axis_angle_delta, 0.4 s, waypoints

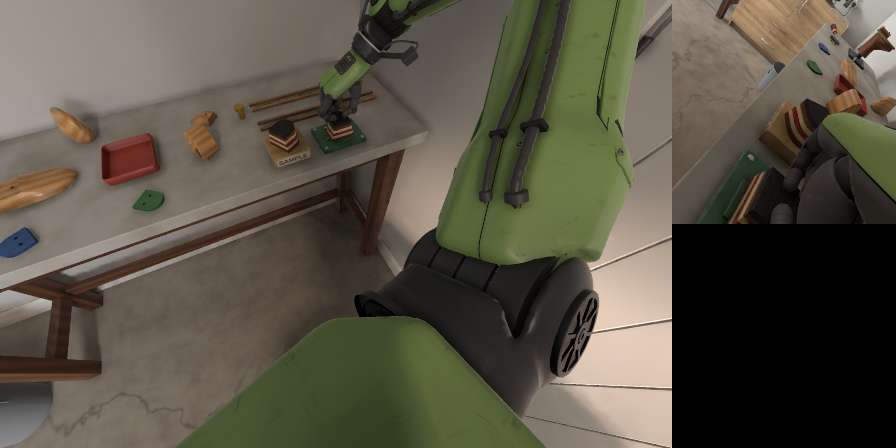R 502 -376 53, 11 -2 -99, 22 98 1, 6, tips 18 31 106, 18 61 107, 6 43 75, -10 40 66. Base. Camera 101 -43 426, 40 -33 -85, -63 -78 0

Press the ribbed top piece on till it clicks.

position: -0.1 -0.1 0.2; rotation: 0.09 0.99 0.13 1.3; gripper: 1.4; thumb: 0.0 -0.1 0.1; index: -0.2 1.1 0.5; middle: 0.0 0.0 0.0; ring: 0.0 0.0 0.0
base: 0.0 0.0 0.0
